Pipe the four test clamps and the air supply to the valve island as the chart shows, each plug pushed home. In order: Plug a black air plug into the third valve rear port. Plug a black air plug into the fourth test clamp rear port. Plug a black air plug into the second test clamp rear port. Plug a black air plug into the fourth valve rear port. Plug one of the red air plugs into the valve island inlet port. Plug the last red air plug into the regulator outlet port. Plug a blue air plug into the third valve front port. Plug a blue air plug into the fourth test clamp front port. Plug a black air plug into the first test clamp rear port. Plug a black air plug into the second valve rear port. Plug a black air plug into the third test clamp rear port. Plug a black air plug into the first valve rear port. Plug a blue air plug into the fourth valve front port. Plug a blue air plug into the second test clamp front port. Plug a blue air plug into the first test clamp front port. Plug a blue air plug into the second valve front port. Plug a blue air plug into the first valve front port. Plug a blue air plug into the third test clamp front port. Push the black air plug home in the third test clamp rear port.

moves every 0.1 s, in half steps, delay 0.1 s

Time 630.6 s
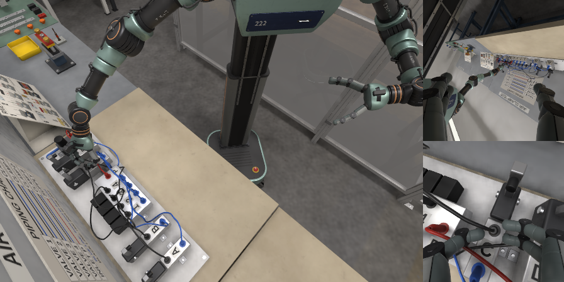C559 R375717345484586451405500530024t500479630i512520631m488520631e432620418 L610648378407535511502536407126t500575645i512426647m488426647e676626450

R500502502
hold
Rt500504500i500496500m500496500
Ri500495500m500495500
Rt500504500i500495500m500495500
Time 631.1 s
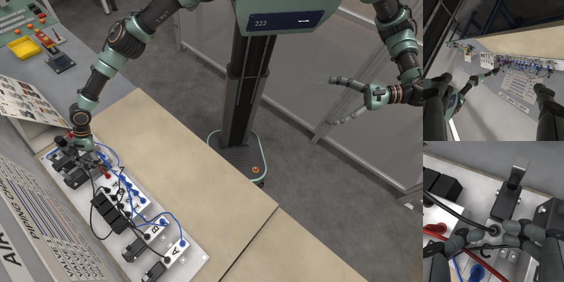C559 R375718345484586451405500530023t500480630i512519631m488519631e433621416 L611648378407535512502536407126t500575645i512426647m488426647e676626450

Rt500503500i500495500m500495500
Rt500503500i500495500m500495500
Rt500503500i500495500m500495500
Rt500504500i500495500m500495500
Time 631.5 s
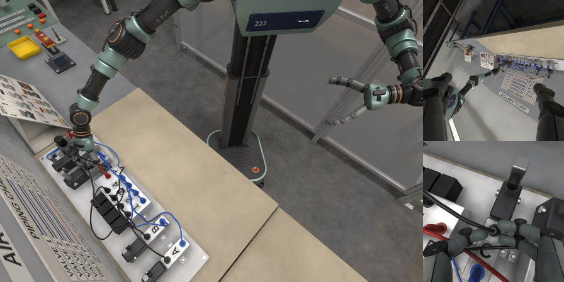C559 R375718345484586451405500530012t500484630i512513631m488513631e433621416 L610648378407535511502536407126t500575645i512426647m488426647e676626450

Rt500504500i500495500m500495500
Rt500499500i500495500m500499500
Rt500503498i500497498m500496498
Rt500511493i500491494m500490494
Rt500515490i500488492m500487492
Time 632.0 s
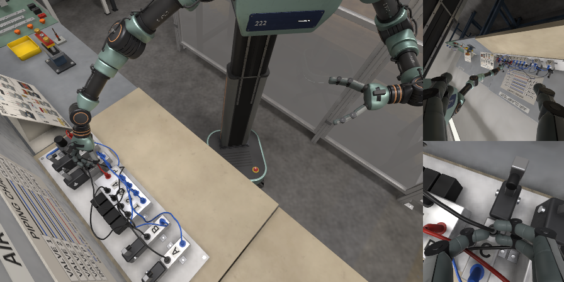C559 R375718346484586451405500530006t500486630i512509631m488510631e433621416 L610648378407535511502536407126t500575645i512426647m488426647e676626450

Rt500514491m500488493
hold
Rt500514491m500487493
hold
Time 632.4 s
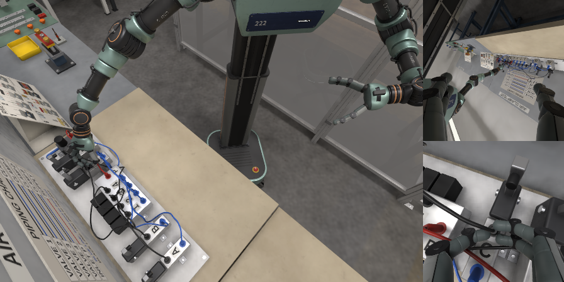C559 R375718346484586451405500531004t500487629i512507631m488510631e433621416 L610648378407535511502536407126t500575645i512426647m488426647e676626450

hold
R502500500t500515491i500488492
R502502500t500514491
R502504500t500516490i500487491m500485492
R502506500t500517488i500486490m500483491
R502510500t500519487i500485489m500482490
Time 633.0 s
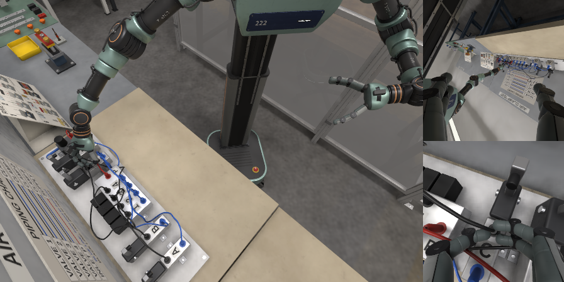C559 R375718346484586451405499530004t500488629i512507632m488510631e433621416 L611648378407535511502536407126t500575645i512426647m488426647e676626450

R502512500
R502514500
R502514500
R502516500
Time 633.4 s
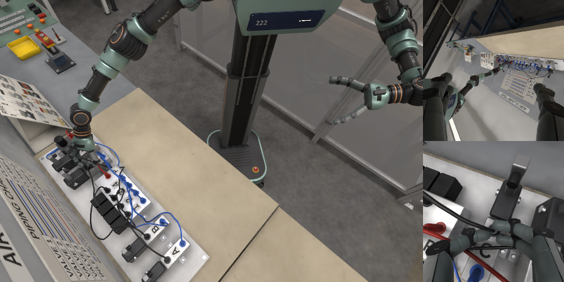C559 R375719346484586451405499530004t500488629i512507631m488511631e434622415 L611648378407534511502536407126t500575645i512426647m488426647e676626450

R502518500
R502520500
R502524500
R502526500
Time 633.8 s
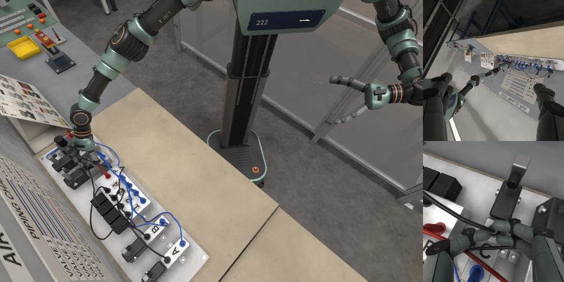C559 R375719346483585451405499530004t500488629i512507631m488511630e434623414 L611648379407534511502536407126t500575645i512426647m488426647e676626450

R502528500
R502530500
R502532500
R502534500
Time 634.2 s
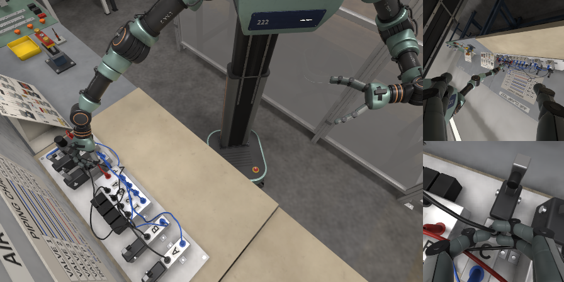C559 R375719345483585451405499530004t500488628i512506631m488511630e435623412 L612648379407534511502536407126t500575645i512426647m488426647e675626450

hold
hold
hold
hold
R502536502502500498500
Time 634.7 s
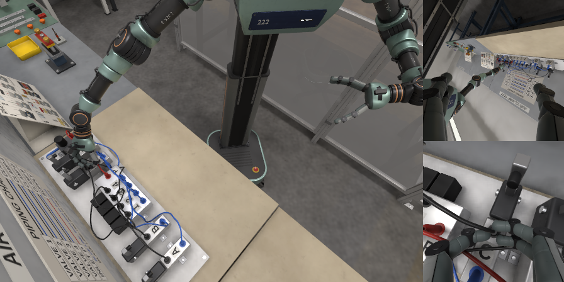C559 R375719345483585450405499531004t500488628i512506630m488511629e436624410 L612648379407534511502536407126t500575645i512426647m488426647e675626450

R502538502
R504540501
hold
hold
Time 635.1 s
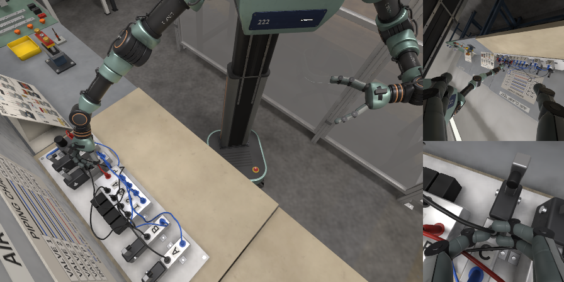C559 R375720345483585450405499531004t500487628i512506630m488511628e436624408 L612648379407534511502536407126t500575645i512426647m488426647e675626450

R502528502
R502518502
R502508502
R502500502t500519488m500483493
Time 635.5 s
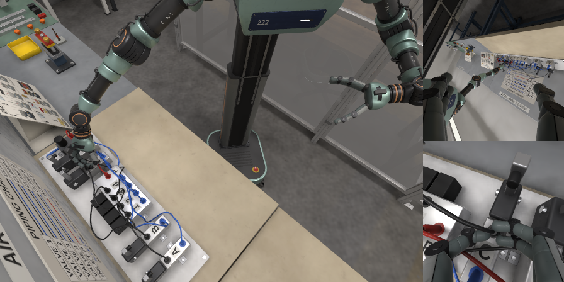C559 R375719345484586451405499530004t500487628i512506630m488510629e435623411 L611648379407534511502536407126t500575645i512426647m488426647e675627450

R502498502t500513492i500493494m500489495
Rt500501497i500505498m500500499
Rt500492501i500513500m500509501
Rt500490502i500514500m500510501
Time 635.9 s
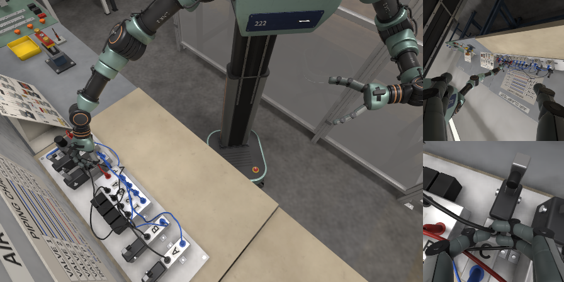C559 R375719345484586451405500531004t500488628i512507630m488511629e433622415 L610648378407535511502536407126t500575645i512426647m488426647e676626450

Rt500490502i500513501m500510502
Rt500496500i500505500m500508501
hold
Rt500501500i500499500
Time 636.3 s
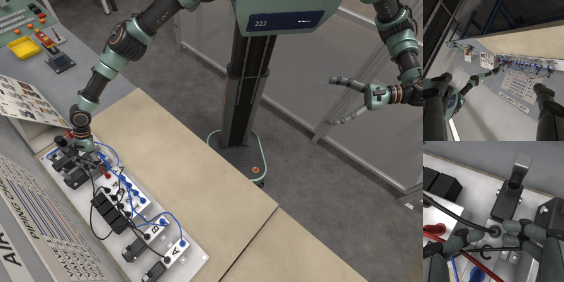C559 R375719345484586451405500531025t500478630i512521630m488520631e434622415 L611648378407535511502536407126t500575645i512426647m488426647e676626450

hold
hold
R501480506m500501500
R500462510
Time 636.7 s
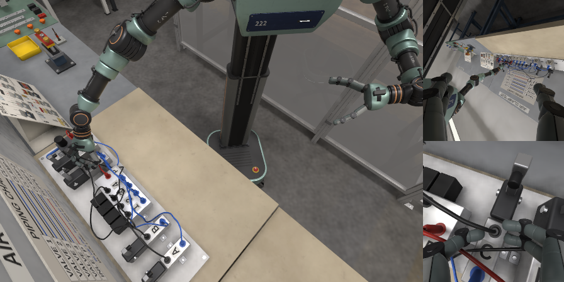C559 R375719345484586451405500531025t500479629i512520630m488522631e434622415 L611648378407535512502536407126t500575645i512426647m488426647e676626450

R502450518m500500501
R507448523498498502500m500499500
R503458518496492511500m500497500
R497468507492488522500
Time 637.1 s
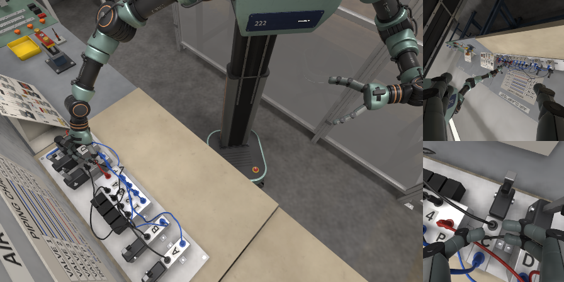C559 R375709349483585451405498530025t500479630i512520630m488522631e426611424 L610648378407535512502536407126t500575645i512426647m488426647e676626450

R492474500488486531500
R492474500488486533500
R494472501486488531500
R500470502481488530500
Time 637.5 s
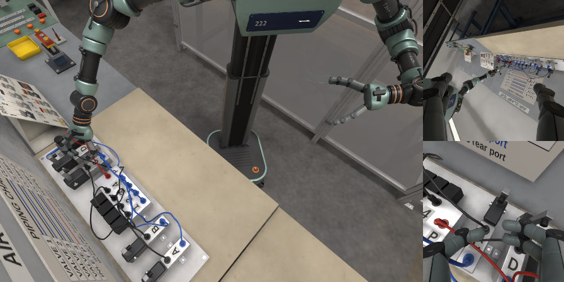C559 R373704349471576442404479521024t500479630i512520630m488520631e423602427 L610648378407535512502536407126t500575645i512426647m488426647e676626450

R507470505477490529500
R514468508475494527500
R526468509472498522500
R538468509469500518500
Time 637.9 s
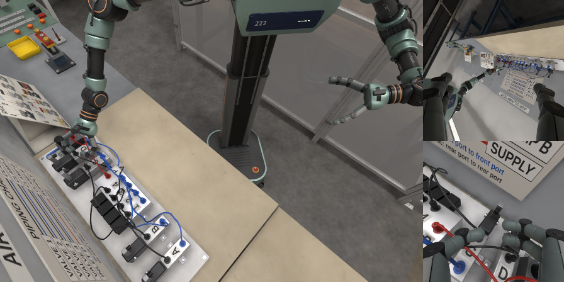C559 R375697349461558429409464520024t500479630i512520630m488520631e422599431 L610648378407535512502536407126t500575645i512426647m488426647e676626450

R557470509466502513500
R575472510462506505500
R585480510465508497500
R589488507465510488500
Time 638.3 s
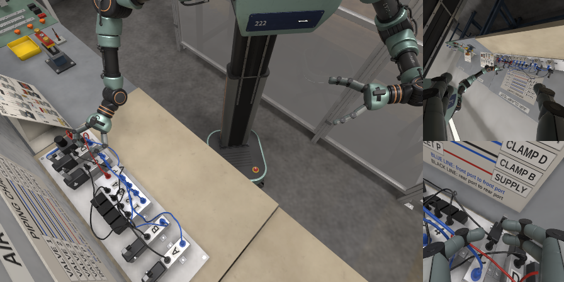C559 R388691351455537419412464532024t500479630i512520630m488520631e424601437 L610648378407535512502536407126t500575645i512426647m488426647e676626450

R582494502469512486500
R580500501470516483500
R575506498470516481500
R573508496472516481500
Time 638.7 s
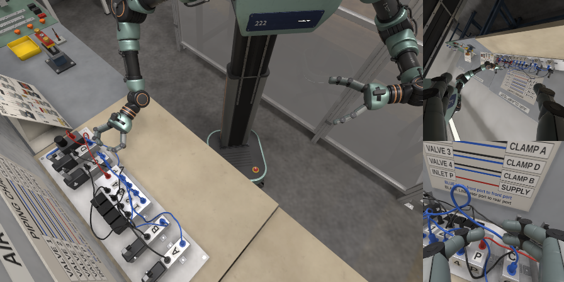C559 R404690351450523417414483547024t500479630i512520630m488520631e431612447 L611648378407535511502536407126t500575645i512426647m488426647e676626450

R574512494474518481500
R578516493474518483500
R585522487475520485500
R590526482477520486500
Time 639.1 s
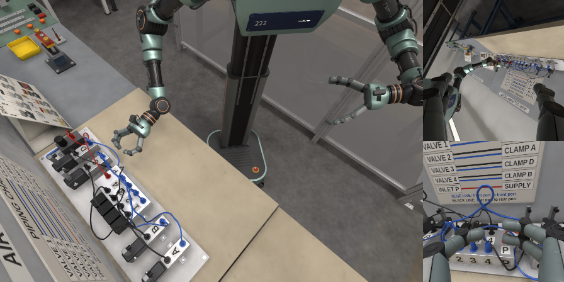C559 R420693350441515420420504560024t500479630i512520630m488520631e447628454 L611648378407535511502536407126t500575645i512426647m488426647e676626450

R593532476482518491500
R592538472485516499500
R588542469493510507500
R583546465501504514500
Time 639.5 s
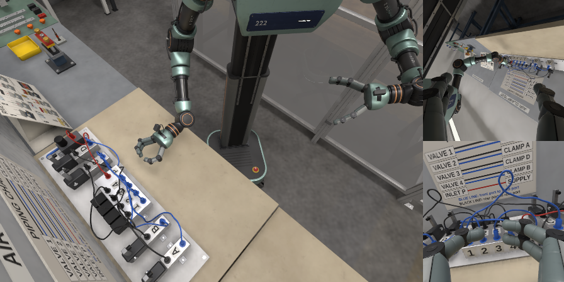C559 R439700345431507428429515569024t500479630i512520630m488520631e472645450 L611648378407535511502536407126t500575645i512426647m488426647e676626450

R572548463508498521500
R562546463511494524500
R536528477507494517500
R513510491
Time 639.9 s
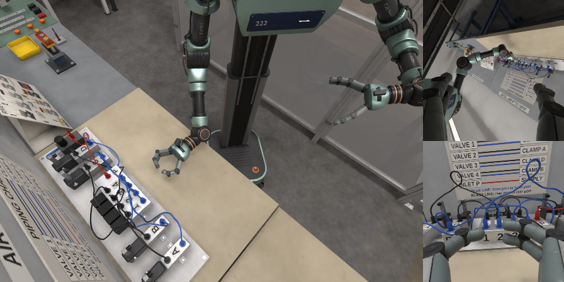C559 R454709337432500427427501568024t500479630i512520630m488520631e489652437 L611648378407535511502536407126t500575645i512426647m488426647e676626450

hold
hold
hold
hold
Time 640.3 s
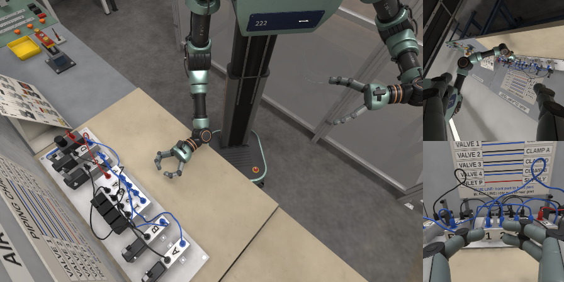C559 R455710337432500426426500568024t500479630i512520630m488520631e490653435 L611648378407535512502536407126t500575645i512426647m488426647e676626450

R496500501
hold
hold
hold
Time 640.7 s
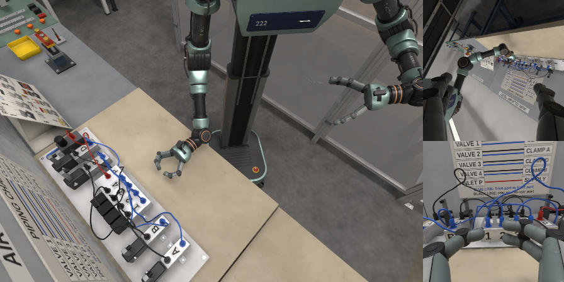C559 R455710336432500426426500568024t500479630i512520630m488520631e490653435 L611648378407534512502536407126t500575645i512426647m488426647e676626450

hold
hold
hold
hold
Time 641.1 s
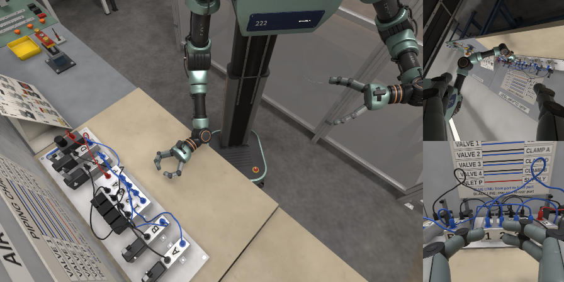C559 R455710337432500426426500568024t500479630i512520630m488520631e490653435 L611648378407534511502536407126t500575645i512426647m488426647e676626450

hold
hold
hold
hold
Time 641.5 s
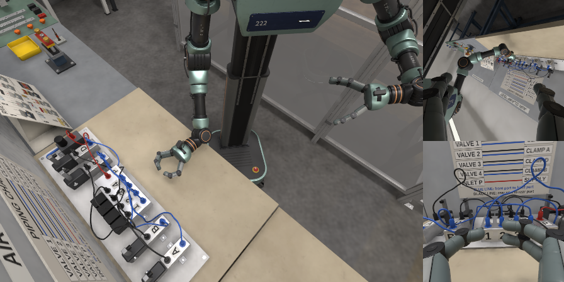C559 R455710336432500426426500568024t500479630i512520630m488520631e490653435 L611648378407534511502536407126t500575645i512426647m488426647e676626450

done
